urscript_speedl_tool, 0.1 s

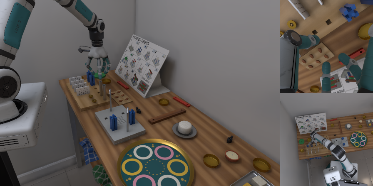R -216 458 1058, 0 100 0, 86 0 51, 51, tips 0 -34 147, 112 -36 130, 20 27 147, -20 27 147, -112 -36 129. Base. Camera 1416, 2 49 87, 100 -3 0

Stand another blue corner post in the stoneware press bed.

speedl(in_tool([0.235, -0.059, 0.056, 0.00, 0.00, 0.00]), a=5)
rq_move(172)
set_thumb([0.000, 0.000, 0.000])
set_index([0.000, 0.000, 0.000])
set_middle([0.000, 0.000, 0.000])
set_ring([0.000, 0.000, 0.000])
set_little([0.000, 0.000, 0.000])
set_base([0.000, 0.000, 0.00])
